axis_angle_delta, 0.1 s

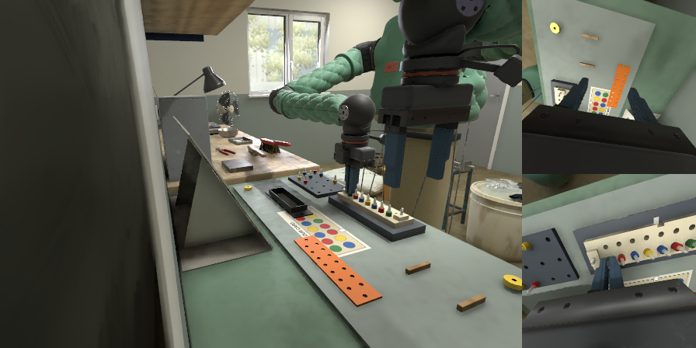R 719 244 925, 0 0 -100, 21 98 0, 5. L 921 513 1072, 0 0 -100, 98 -20 0, 72. Base. Camera 1299 707 1193, -50 -81 -30, -84 54 -3

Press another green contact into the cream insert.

right position: 0.1 0.0 0.0; rotation: -0.56 0.83 0.06 0.1; gripper: 2.0
left position: 0.1 0.0 -0.1
base: 0.0 0.0 0.0
